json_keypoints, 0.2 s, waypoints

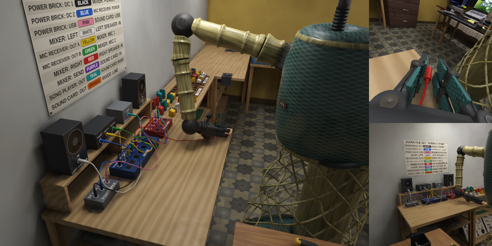R 315 -339 31, -88 -30 -37, -32 95 0, 20. Base. Camera 736 912 762, -14 -87 -46, -99 15 2
{"arm": {"points": [420.4, -303.2, 75.6, 321.2, -358.1, 31.4, 308.3, -319.9, 31.5]}, "base": [0.0, 0.0, 0.000]}

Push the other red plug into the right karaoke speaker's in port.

{"arm": {"points": [419.9, -303.0, 73.7, 320.9, -358.2, 29.2, 307.9, -320.0, 29.2]}, "base": [0.2, 0.0, 0.000]}
